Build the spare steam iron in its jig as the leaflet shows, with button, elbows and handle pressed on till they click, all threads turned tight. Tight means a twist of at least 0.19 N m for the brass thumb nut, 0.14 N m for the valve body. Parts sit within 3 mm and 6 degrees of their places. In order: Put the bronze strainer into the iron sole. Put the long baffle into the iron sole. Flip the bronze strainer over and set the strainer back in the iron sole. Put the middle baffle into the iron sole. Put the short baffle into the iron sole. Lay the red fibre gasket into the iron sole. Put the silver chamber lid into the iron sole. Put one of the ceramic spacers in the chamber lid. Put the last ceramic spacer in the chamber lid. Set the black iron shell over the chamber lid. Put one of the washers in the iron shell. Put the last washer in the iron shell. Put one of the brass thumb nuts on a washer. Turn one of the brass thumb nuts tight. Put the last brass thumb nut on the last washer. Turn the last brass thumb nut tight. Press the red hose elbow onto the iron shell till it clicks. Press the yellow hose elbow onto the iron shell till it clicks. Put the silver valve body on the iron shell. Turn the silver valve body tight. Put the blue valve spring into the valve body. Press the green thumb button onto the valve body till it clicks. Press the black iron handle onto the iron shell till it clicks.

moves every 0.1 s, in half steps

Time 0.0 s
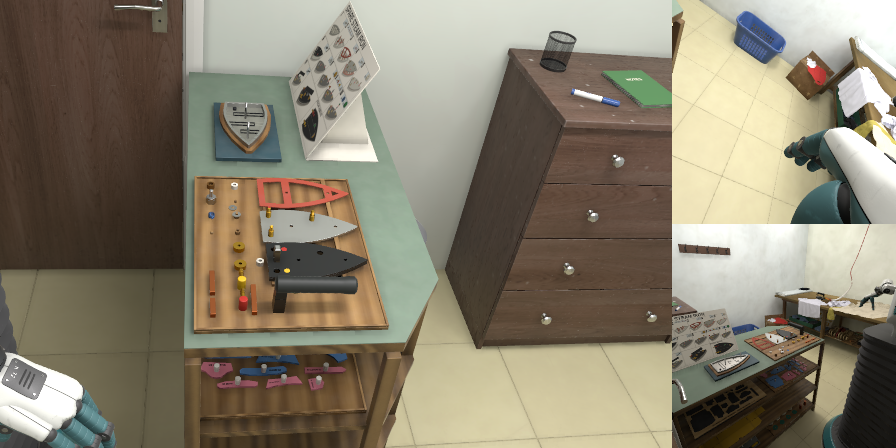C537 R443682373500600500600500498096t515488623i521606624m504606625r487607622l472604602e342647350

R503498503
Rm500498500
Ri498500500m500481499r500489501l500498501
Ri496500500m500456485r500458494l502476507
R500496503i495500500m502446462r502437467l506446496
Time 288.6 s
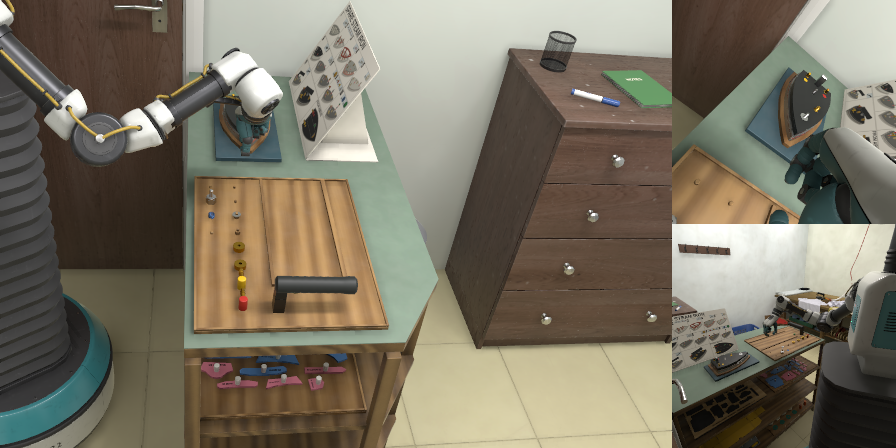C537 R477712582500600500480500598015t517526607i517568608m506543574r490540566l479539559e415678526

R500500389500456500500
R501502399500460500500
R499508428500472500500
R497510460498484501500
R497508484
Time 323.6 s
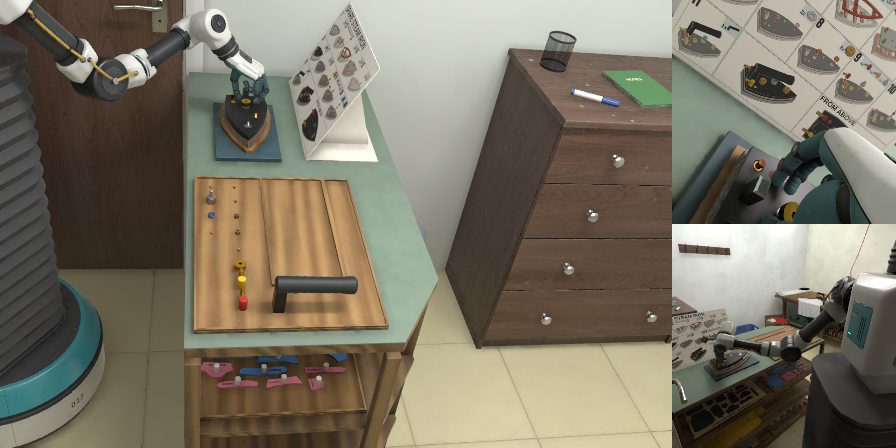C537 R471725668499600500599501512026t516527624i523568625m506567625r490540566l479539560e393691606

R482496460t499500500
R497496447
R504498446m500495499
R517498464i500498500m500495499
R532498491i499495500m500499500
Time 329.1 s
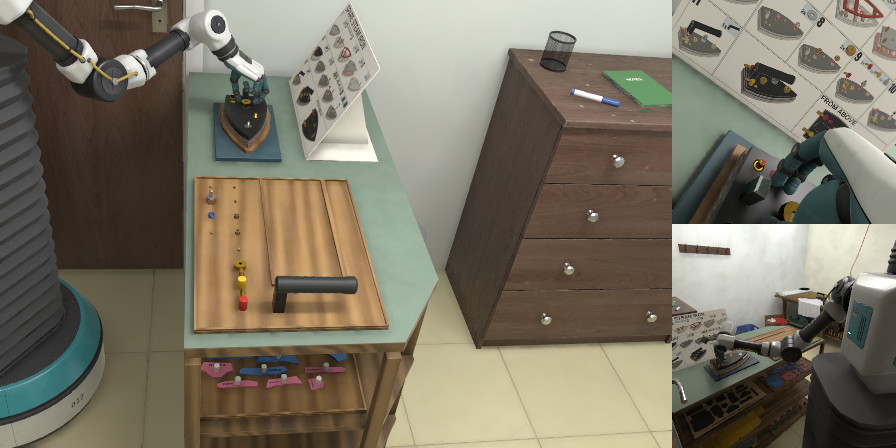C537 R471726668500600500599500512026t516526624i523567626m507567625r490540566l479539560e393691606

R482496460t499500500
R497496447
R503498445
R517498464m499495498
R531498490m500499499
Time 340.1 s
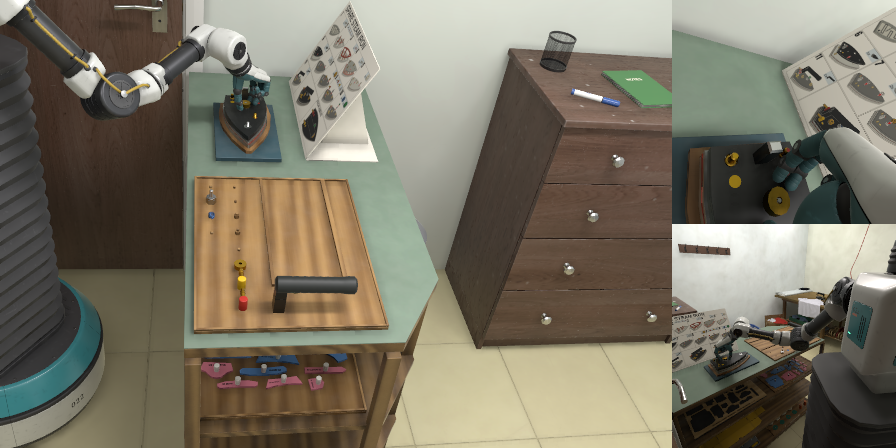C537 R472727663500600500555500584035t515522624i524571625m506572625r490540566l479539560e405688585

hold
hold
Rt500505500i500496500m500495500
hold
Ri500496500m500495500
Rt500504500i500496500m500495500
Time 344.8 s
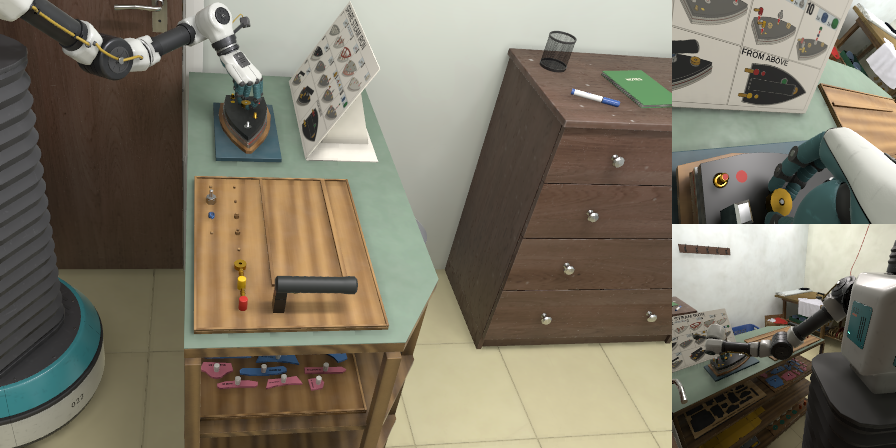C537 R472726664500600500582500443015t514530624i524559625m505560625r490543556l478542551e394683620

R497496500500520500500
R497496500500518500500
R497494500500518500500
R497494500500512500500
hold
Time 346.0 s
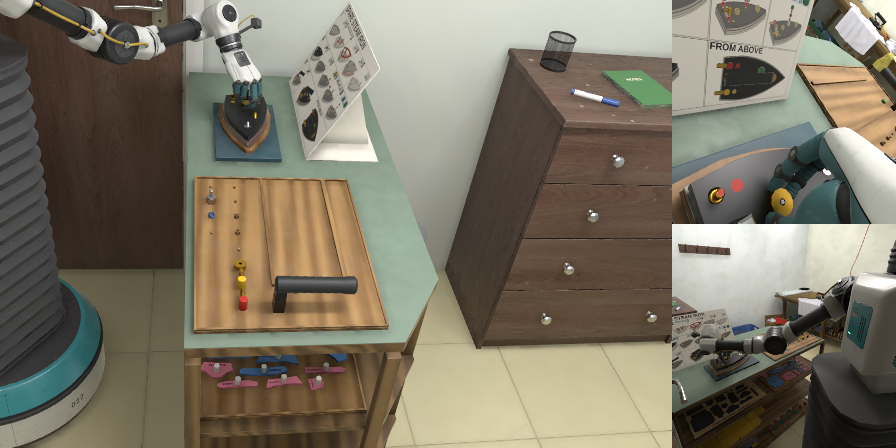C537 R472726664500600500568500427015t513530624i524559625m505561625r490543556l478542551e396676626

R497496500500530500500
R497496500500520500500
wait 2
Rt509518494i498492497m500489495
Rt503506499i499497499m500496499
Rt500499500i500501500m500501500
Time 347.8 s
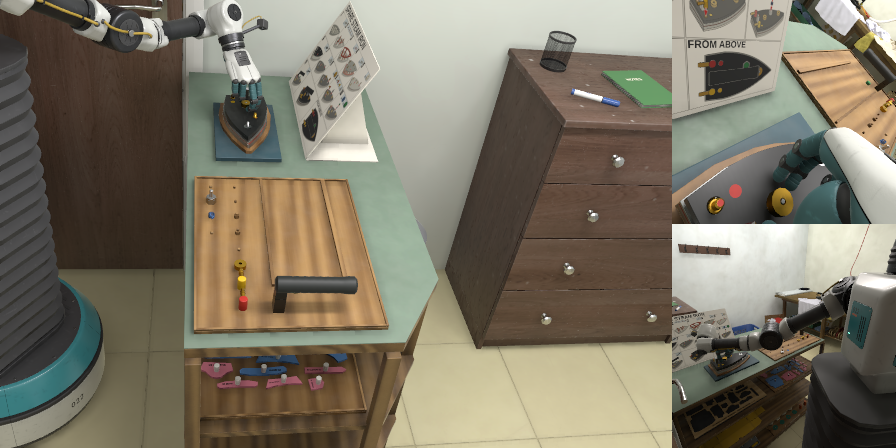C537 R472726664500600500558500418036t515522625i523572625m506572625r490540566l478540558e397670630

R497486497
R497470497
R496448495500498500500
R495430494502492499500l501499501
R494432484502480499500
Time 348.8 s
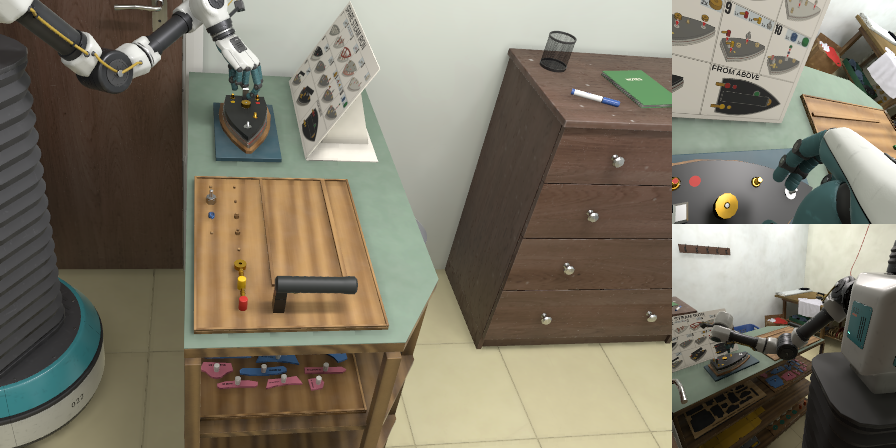C537 R469713654499600500588501453035t515522625i523572625m506572625r490540566l479539560e395687611

R487496461500440497500
R486496459502440499500
R488496458500440500500
R489496459500442500500
R487496461500442500500
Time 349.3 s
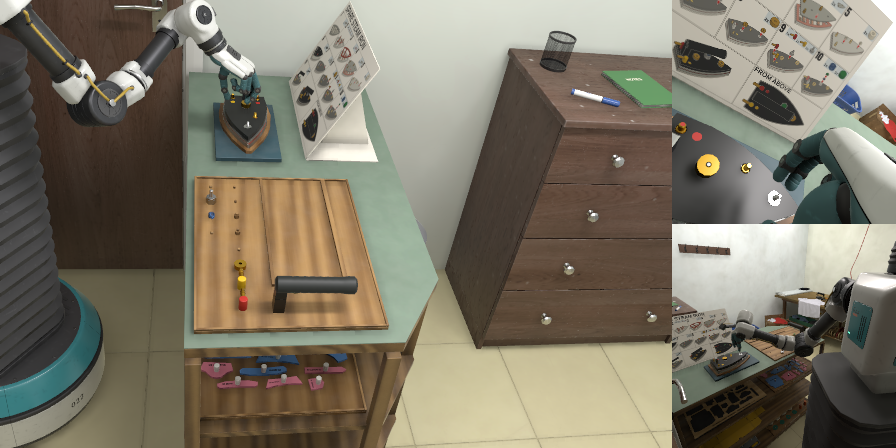C537 R467713645500600500600500498035t515522625i523572625m506572625r490540566l479539560e398694584

R487496461500444500500
R487496466500450500500
R490496477500462500500
R494496487501476502500
hold
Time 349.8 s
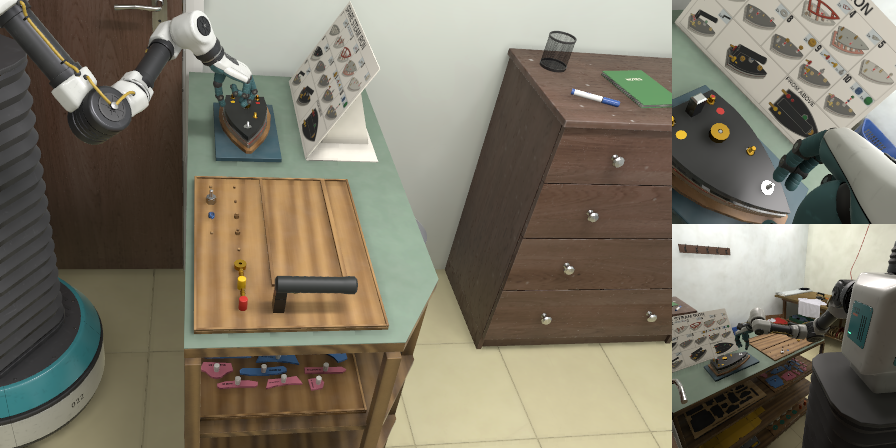C537 R465712638500600500593500537035t515522625i523572625m506572625r490540566l479539560e406685559

hold
hold
hold
hold
R498498501
hold
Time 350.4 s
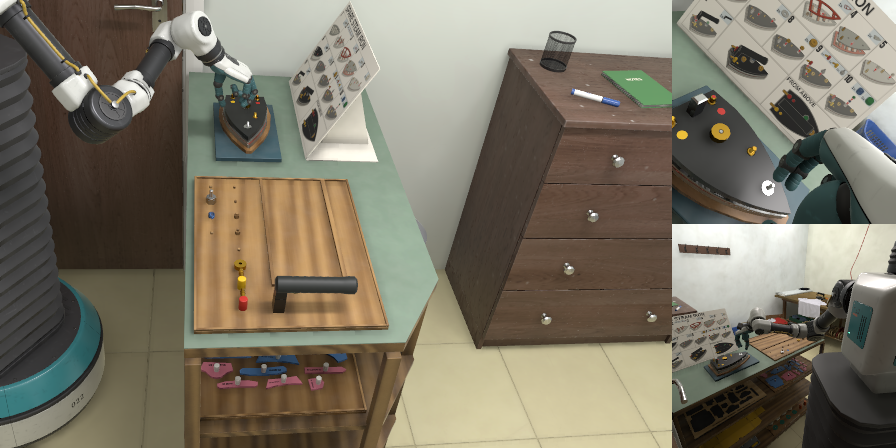C537 R465713638499600501593500536035t515522625i523572625m506572625r490540566l479539560e407684558

R498498501
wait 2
B501499497
B502498489
B504495477
B507492464
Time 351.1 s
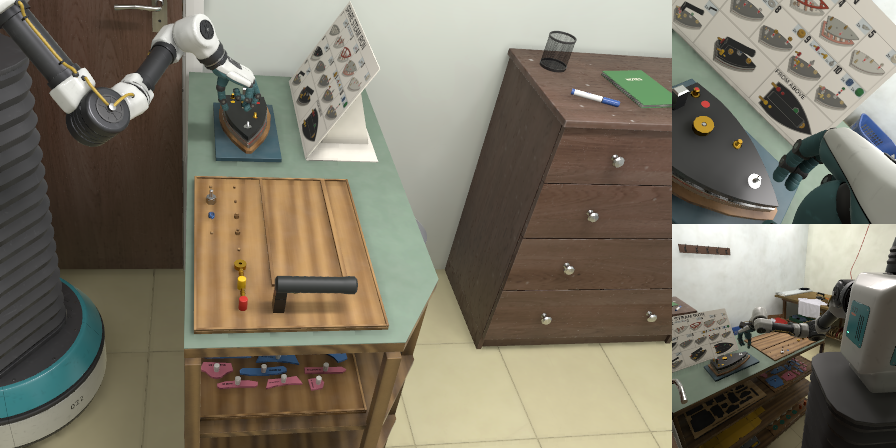C537 R468712631500600501595500532035t515522625i523572625m506572625r490540566l479539560e407684555

B509489453
B511486443
B512484434
B513483429
B513482423
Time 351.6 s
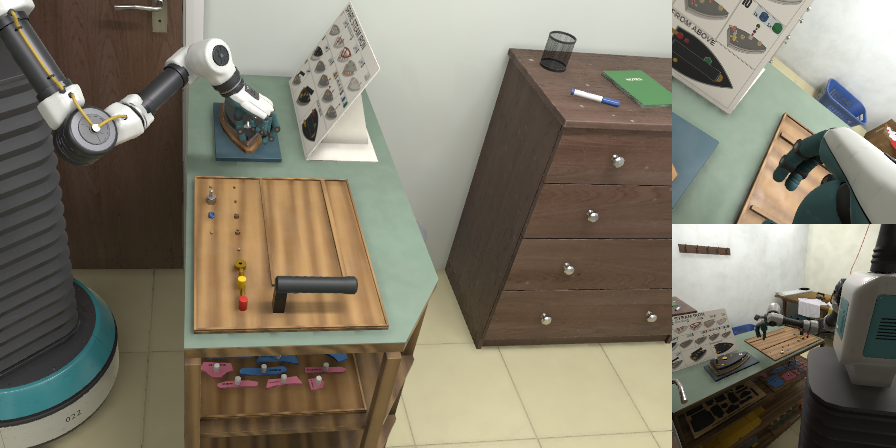C537 R483713596500600501600500510035t515522625i523572625m506572625r490540566l479539560e406684537

B514481421
B514481419
B514481420
B513482425
R497496503499500498500 B513483430
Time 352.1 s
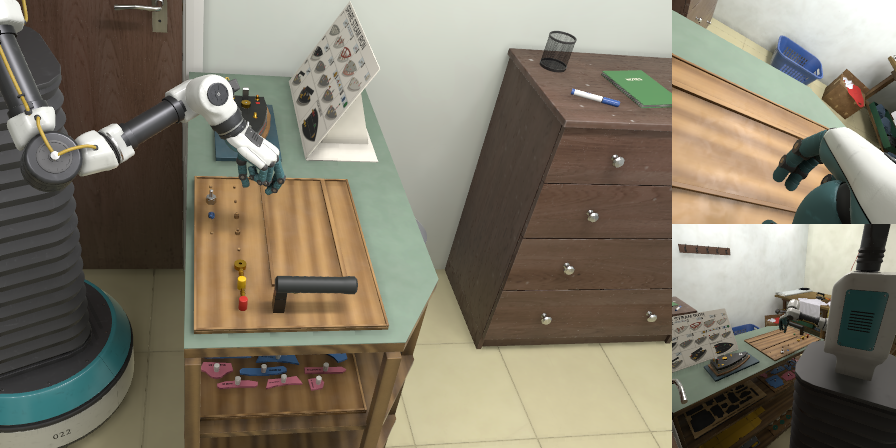C537 R488713549500600501598500482035t515522625i523572625m506572625r490540566l479539560e397684514

B512486437
R497496503 B510488447
B508490456
B506493468
B503496481
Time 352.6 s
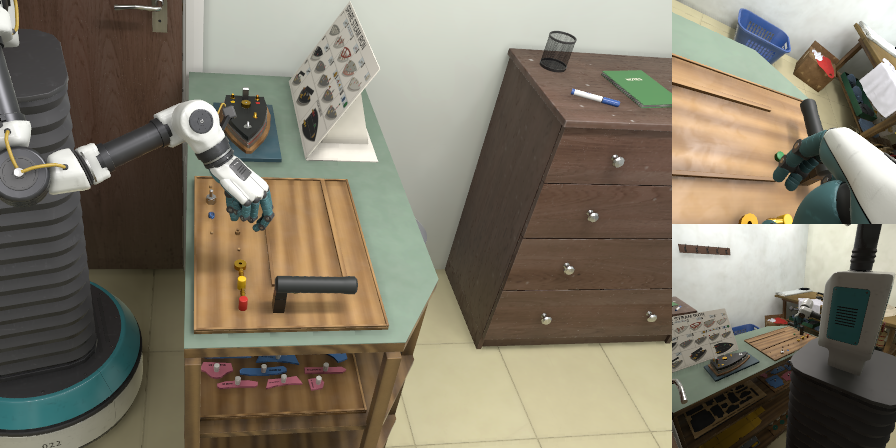C537 R485713523500600501594500467035t515522625i523572625m506572625r490540566l479539560e389684501

hold
hold
hold
hold
hold
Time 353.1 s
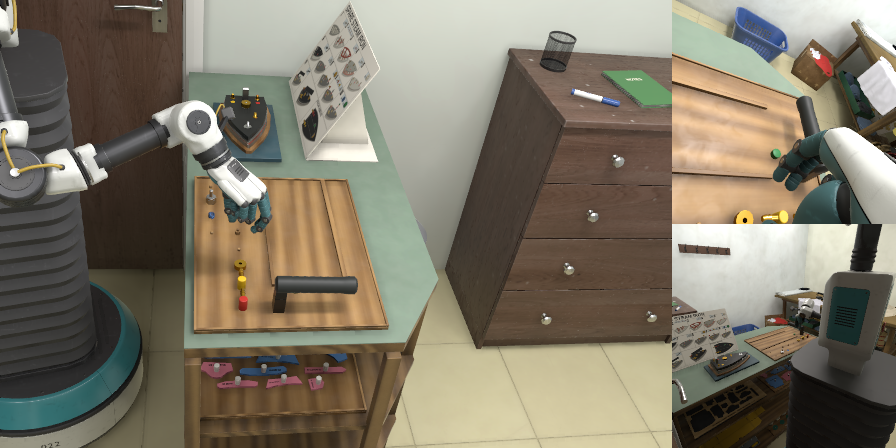C537 R484712521500600500594500465035t515522625i523572625m506572625r490540566l479539560e388684500

R499520493500502500500
R498546488500504500500
R497578490
R498594494500502500500
R497588497
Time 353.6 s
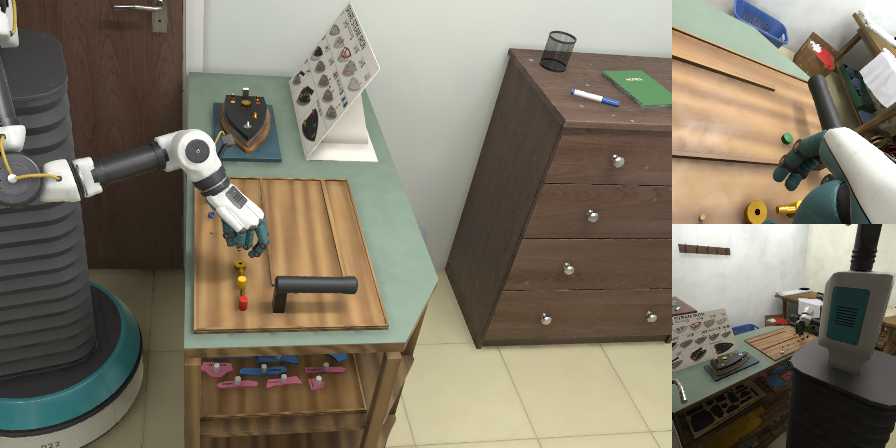C537 R484729519500600501593500463035t515522625i523572625m506572625r490540566l479539560e384689504

R497570500
R498544501
R500524503
R501510502
R500504503
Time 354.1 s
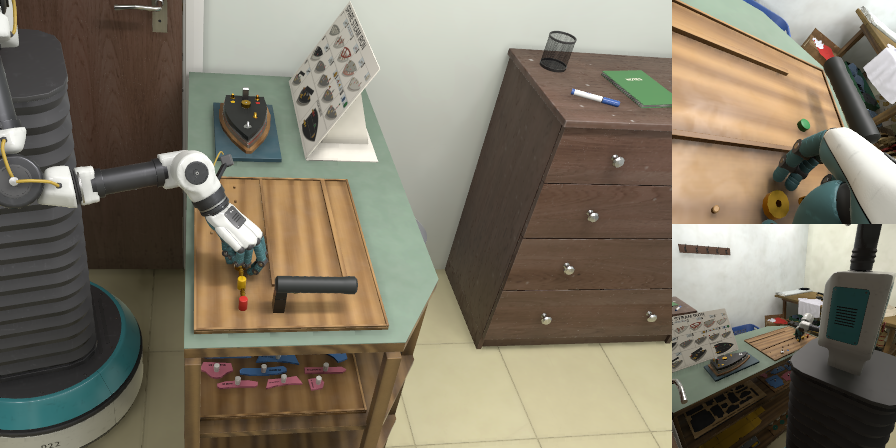C537 R484738519500600500593500463035t515522625i523572625m506572625r490540566l479539560e382693510

R498502501
R498498501
hold
hold
R497496503498502501500
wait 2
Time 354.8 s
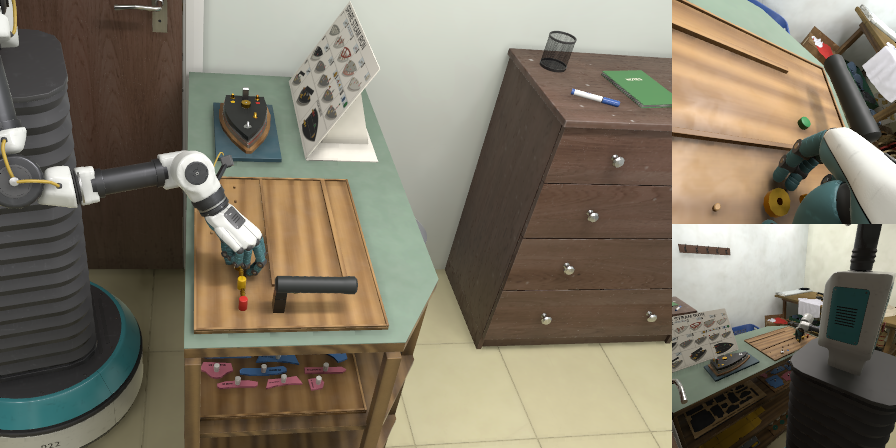C537 R484738519499600500593500463035t515522625i523572625m506572625r490540566l479539560e382694510

hold
R498496501t500507500i500496501m500495500
hold
Rt500506500i500495500m500495500
Rt500506500i500493500m500495500
Rt500505500i500494500m500495500
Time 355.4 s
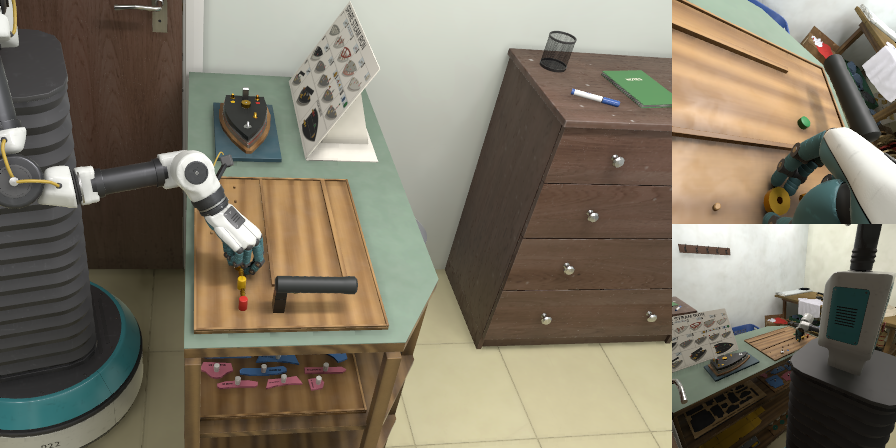C537 R484738519500600500593500463022t515529625i523566626m506566625r490540566l479539560e382694510

Rt500501500i500494500m500495500
Rt500500499i500499499m500495500
Rt500507498i500496499m500499499
Rt501514496i499495498m500498498r500500498l500500498
Rt501516496i499494498m500497498r500500497
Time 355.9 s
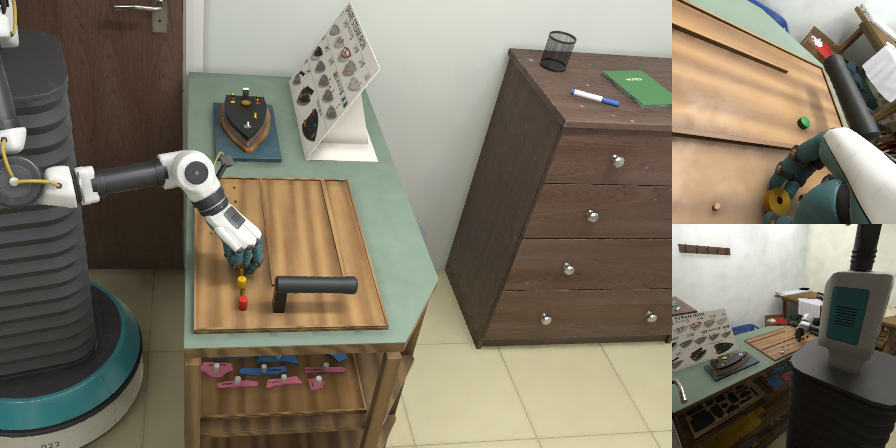C537 R484738519500600500593500463018t514530625i524563626m506562625r490540566l479539559e382694510

Rt502513497i499493498r500500497l501500497
Rm500495498r500500497
R500496503r500500497l501501497
Rr500500497
hold
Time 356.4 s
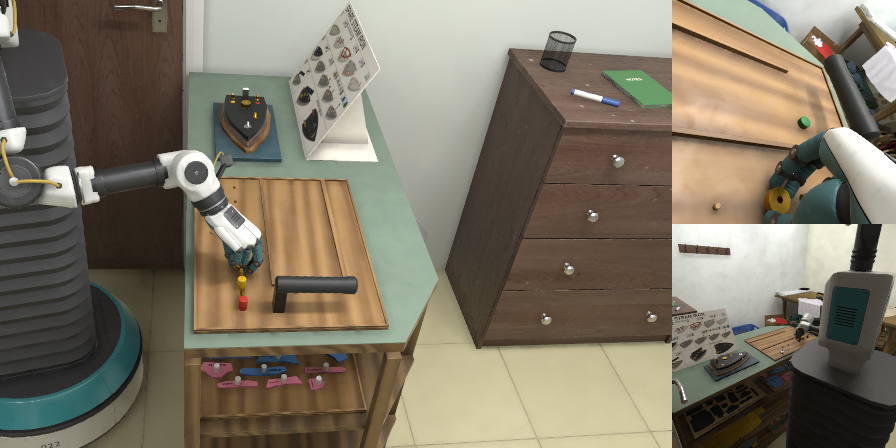C537 R484738519499600500593500463017t515531625i524563626m506562625r490540560l479540554e382694510

Rr500500497l500500498
hold
hold
Rr500501498l500501499
R500496503
hold
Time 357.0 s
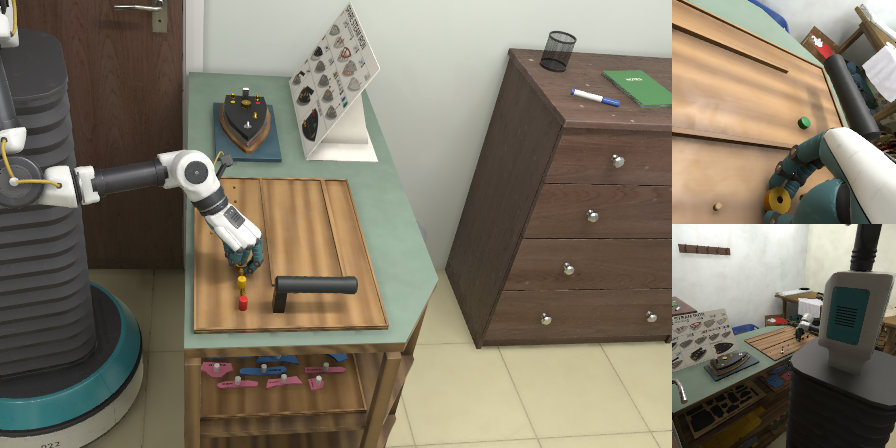C537 R484738519500600500593500463017t514531625i524563626m506562625r491541557l479541552e382694510

Rr499501499l500501499
hold
hold
R498488501t503513496r500502499
R498480501
R500466503
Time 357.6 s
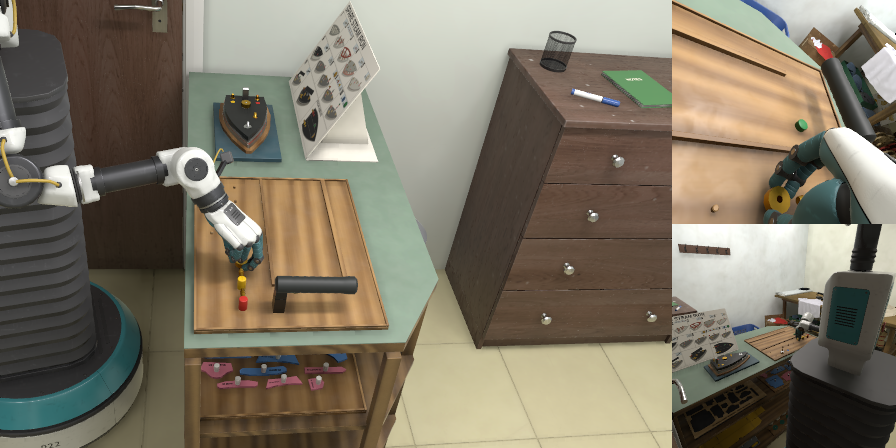C537 R484736519500600500593500463017t515531625i524563626m506562625r490543556l478542551e382693510

R498456501
R498428501
R498406501500498500500
R500402513500492500500t502513496i498491497
R505418527500484500500t502514496
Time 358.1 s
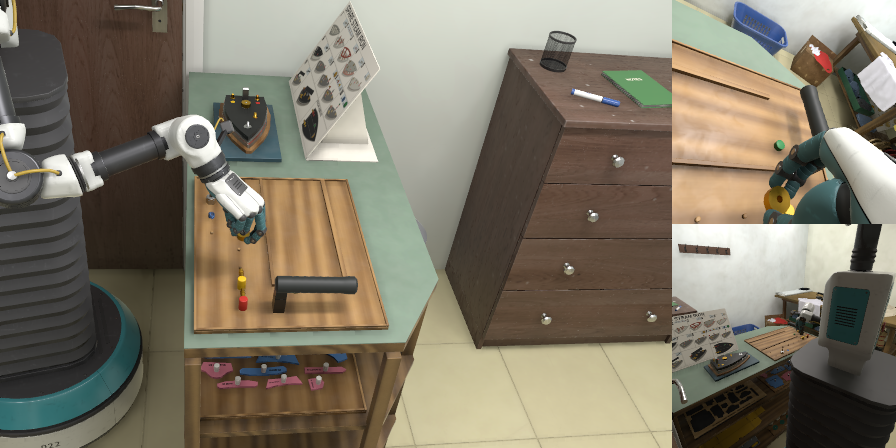C537 R484717520500600500594500466017t516531625i524563626m506562625r490543556l478542551e385686501

R511448553500468500500
R518472577500454500500m500495498
R518492592501446502500
R521496595500442500500t502515496m500494498
R520498594500442500500
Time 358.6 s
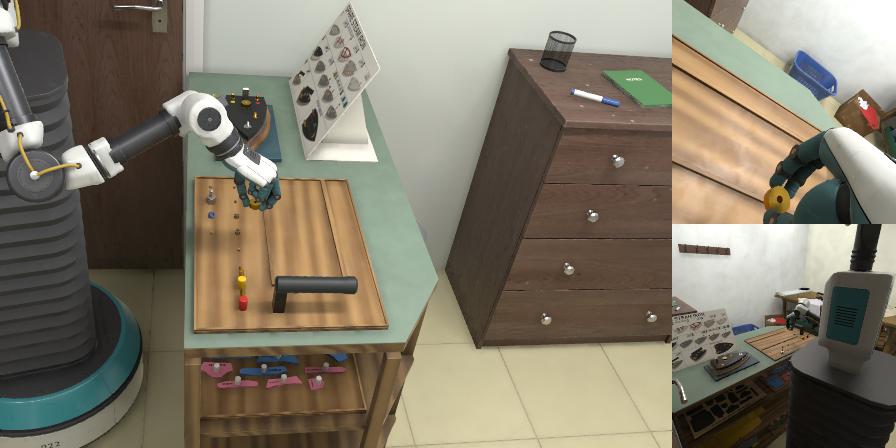C537 R488712539500600500600500506017t516531625i524563626m507562625r490543556l478542551e392690511

R520496594502442499500t502516495i499490497
R518496592502442499500
R520496591502442499500
R518496592500442500500i498490497
R516496586500446500500
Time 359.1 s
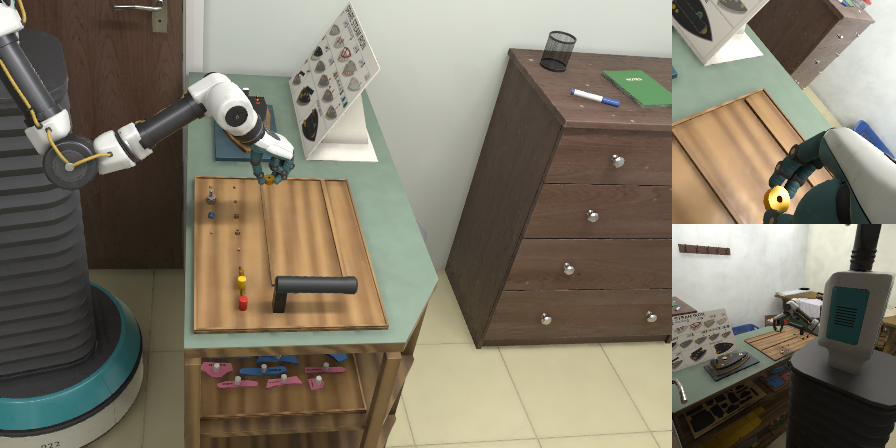C537 R494712562499600500585500553016t516531625i525563626m507562625r490543556l478542551e401693529

R513496568500456500500
R509496548502470499500
R504496523502484499500
R498496510
hold
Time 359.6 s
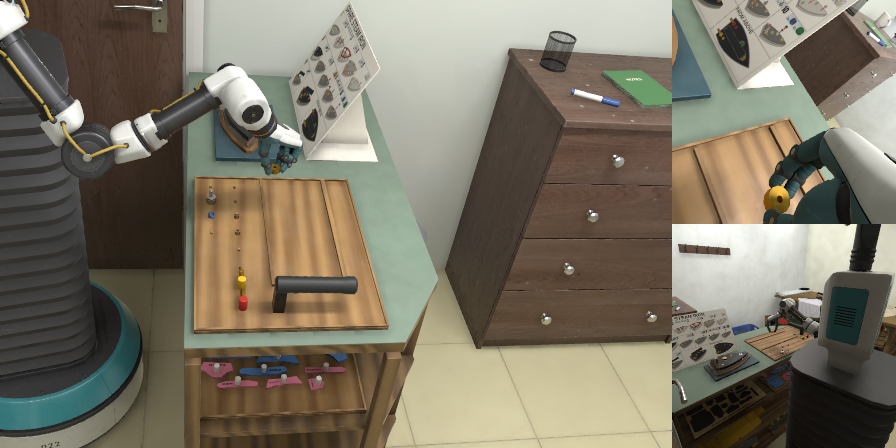C537 R496712570500600501573500569016t516531625i524563626m507562625r490543556l478542551e407692538

hold
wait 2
R497496500
R496496498
hold
hold
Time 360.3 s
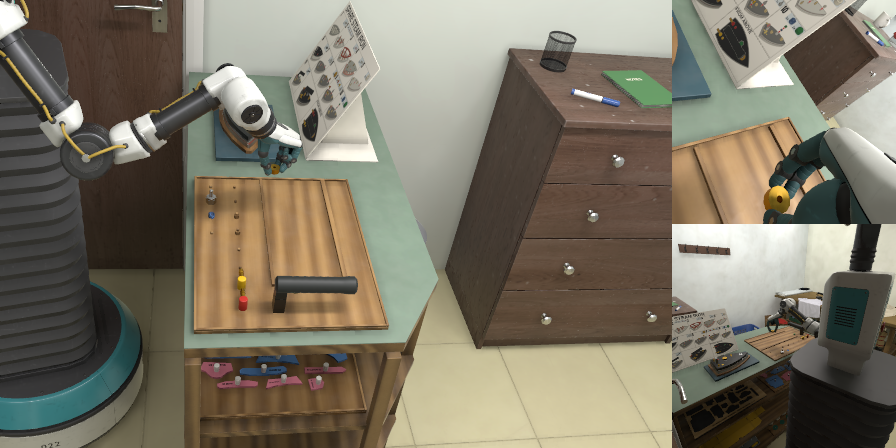C537 R495712570500600501573500568016t516531625i524563626m507562625r490543556l478542551e406692537

hold
B500500501
B498501508
B495502522
B492503539
B489504553
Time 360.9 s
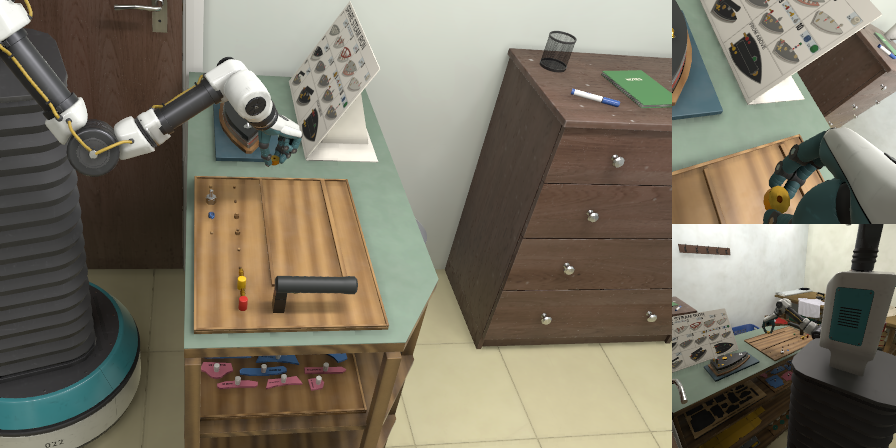C537 R494712582500600501568500574016t516531625i524563626m507562625r490543556l478542551e408692541

B487505564
B486505570
B485505573
B485505572
B486505567
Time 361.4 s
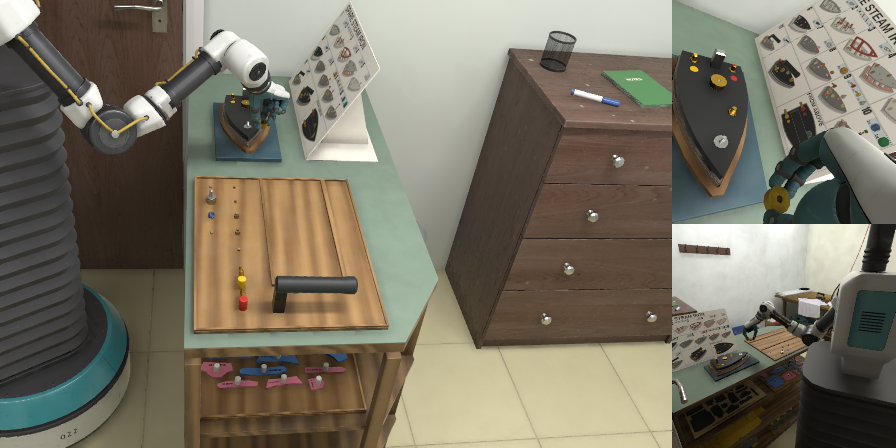C537 R484712621499600501547500588016t516531625i524563626m507562625r490543556l478542551e410692559

B488505559
B491504546
B494503531
B497501516
hold
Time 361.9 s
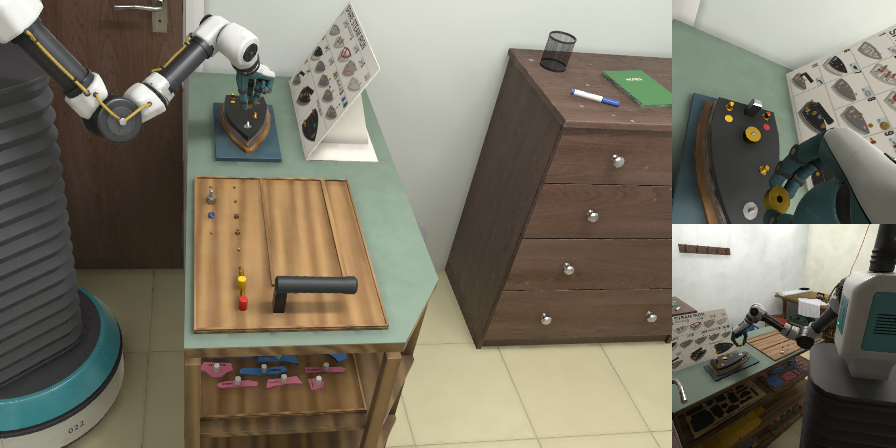C537 R475712638499600500535500594016t516531625i524563626m507562625r490543556l478542551e410692569

hold
hold
R496496501
hold
hold
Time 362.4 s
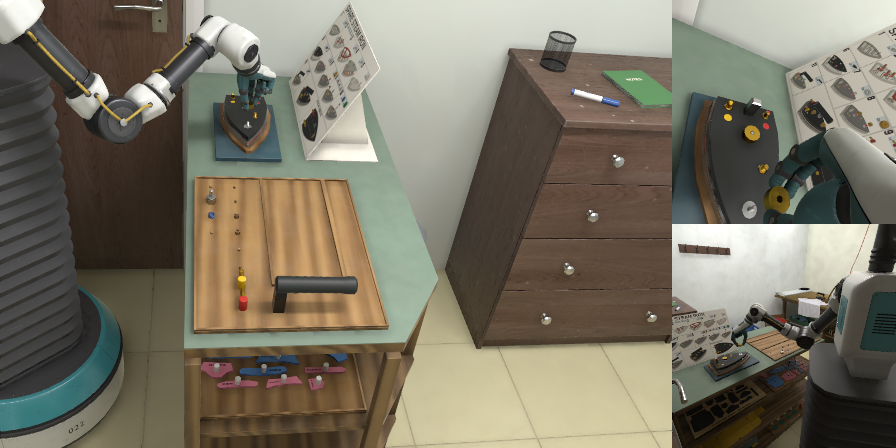C537 R475712638499600501536500593016t516531625i524563626m507562625r490543556l478542551e410692569

hold
hold
R498512501
R498526504
R497538503499500498500
R498534501
